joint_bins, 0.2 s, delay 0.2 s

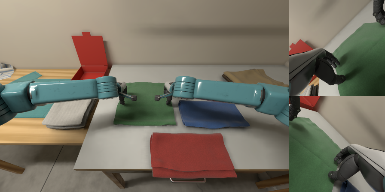R joints 90 34 -93 105 35 -73 81, 587 -116 872, 12 0 -99, 99 0 12, 38, tips 15 20 124, 21 73 125, 4 73 125. L joints 91 32 -95 104 36 -73 83, 587 106 872, 12 0 -99, -99 0 -12, 38, tips 15 -20 125, 21 -73 125, 4 -73 125. Torso joints 243. Base. Head 0 45. Camera 176 0 1300, 71 0 -71, 0 -100 0

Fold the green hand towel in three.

133 123 132 113 142 132 115 102 128 128 128 128 128 128 128 128 128 134 123 131 112 142 133 115 102 128 128 128 128 128 128 128 128 128 127 128 128 128 128 128
